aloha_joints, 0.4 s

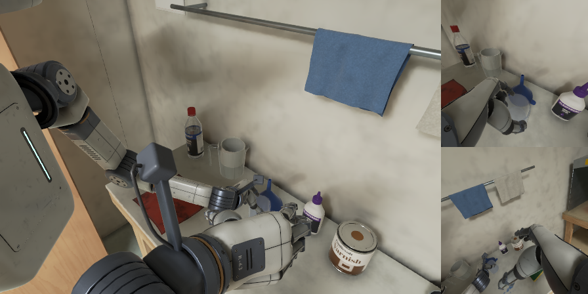R joints 35 37 -22 127 -121 69 -111, 437 -24 1356, 0 81 -59, 100 3 3, 96, tips 15 -12 123, 21 106 124, 4 106 125, -13 107 122, -28 104 102. L joints 12 14 -20 76 -34 -74 136, 496 306 1012, 59 9 -80, 13 -99 -1, 41, tips 15 -8 125, 15 -85 125, 6 -43 67, -10 -40 59, -21 -40 54. Torso joints 860. Camera 408 -276 1659, -4 80 -59, 100 3 -2
[0.214, 0.246, -0.343, 1.327, -0.588, -1.294, 2.371, 0.43, 0.015, -0.008, 0.125, 0.015, -0.085, 0.125, 0.006, -0.043, 0.067, -0.010, -0.040, 0.059, -0.021, -0.040, 0.054, 0.603, 0.646, -0.379, 2.210, -2.110, 1.205, -1.941, 1.00, 0.015, -0.012, 0.123, 0.021, 0.106, 0.124, 0.004, 0.106, 0.125, -0.013, 0.107, 0.122, -0.028, 0.104, 0.102, 0.860]

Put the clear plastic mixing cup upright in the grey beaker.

[0.208, 0.324, -0.202, 1.596, -0.515, -1.540, 2.218, 0.27, 0.016, -0.027, 0.123, 0.016, -0.067, 0.124, 0.006, -0.043, 0.064, -0.010, -0.041, 0.058, -0.021, -0.041, 0.052, 0.603, 0.646, -0.380, 2.211, -2.112, 1.205, -1.940, 1.00, 0.015, -0.012, 0.123, 0.021, 0.106, 0.124, 0.004, 0.106, 0.125, -0.013, 0.107, 0.122, -0.028, 0.104, 0.102, 0.860]
